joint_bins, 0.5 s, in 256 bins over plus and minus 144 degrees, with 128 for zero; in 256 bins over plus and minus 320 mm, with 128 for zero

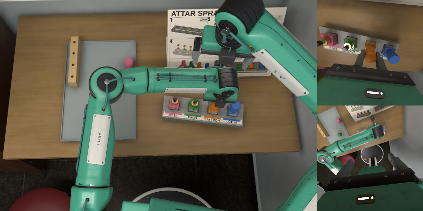R joints 143 15 -98 69 -42 112 -120, 489 -47 562, 0 1 -100, 0 -100 -1, 110. L joints 100 4 -101 86 101 -81 82, 546 -102 106, 0 1 -100, 2 -100 -1, 33. Torso joints 523. Base. Camera 101 60 1344, 32 3 -95, 11 -99 0

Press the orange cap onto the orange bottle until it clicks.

128 128 128 128 128 128 128 255 127 128 128 128 127 128 128 51 128 128 128 128
